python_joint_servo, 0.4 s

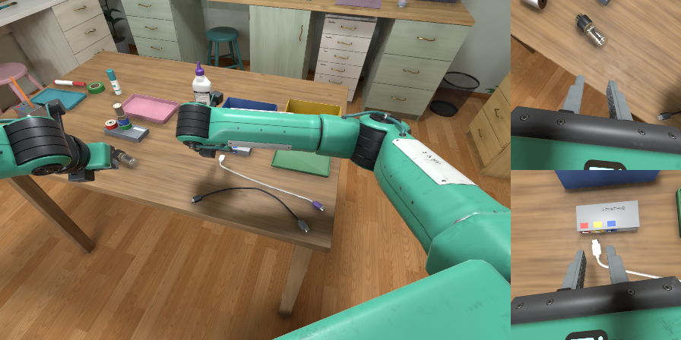R joints 70 23 -79 95 -143 98 93, 682 -105 69, 50 -27 -82, -47 -88 1, 29. L joints 105 43 -115 113 59 -56 -107, 642 170 127, 56 -11 -82, -19 -98 1, 32. Torso joints 566. Camera 131 -25 576, 64 -22 -74, -32 -95 0
right.servo_j([1.225, 0.400, -1.382, 1.652, -2.493, 1.707, 1.629])
right.gripper.move(0.029)
left.servo_j([1.825, 0.752, -2.015, 1.980, 1.021, -0.977, -1.870])
left.gripper.move(0.032)
torso.move(0.566)

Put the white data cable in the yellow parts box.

right.servo_j([1.219, 0.400, -1.384, 1.642, -2.498, 1.699, 1.630])
left.servo_j([1.823, 0.748, -2.014, 1.978, 1.020, -0.977, -1.868])
